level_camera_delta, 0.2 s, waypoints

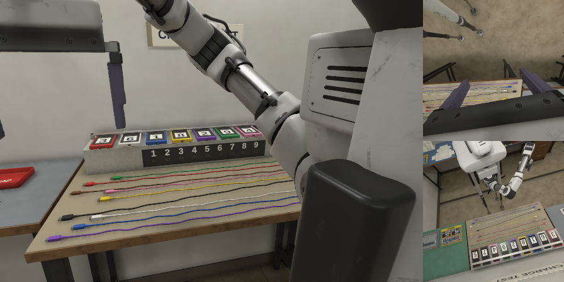R -166 68 255, 0 100 0, -92 0 -38, 110. Base. Camera 410, 0 33 94, 100 0 0

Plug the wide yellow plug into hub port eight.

R493515522496511498460 B500500500
